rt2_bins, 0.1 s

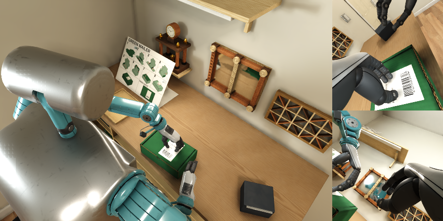R 358 -174 144, 85 32 -42, 40 15 91, 20, tips 16 29 124, 21 64 126, 4 64 125. L 413 -24 87, 1 -3 -100, -35 93 -3, 28, tips 13 -25 124, 21 -68 126, 4 -68 125. Base. Camera -79 -398 1000, 53 44 -73, 64 -77 0

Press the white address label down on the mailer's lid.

0 128 128 128 128 128 128 190 128 126 129 128 130 128 128 131 128 128 128 131 128 128 130 165 129 130 128 128 126 127 128 125 128 128 128 128
